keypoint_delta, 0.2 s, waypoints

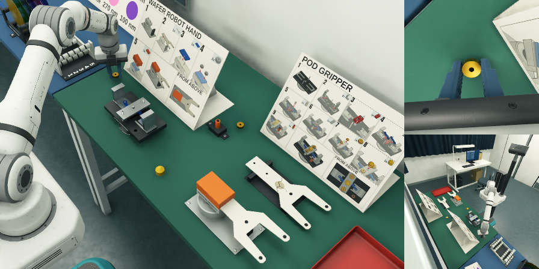R -330 1116 1251, 0 100 -1, 99 0 15, 23. Base. Camera 1142, 0 76 65, 100 0 0

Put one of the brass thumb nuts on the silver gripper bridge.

R514435479524500504477500497 B500500500
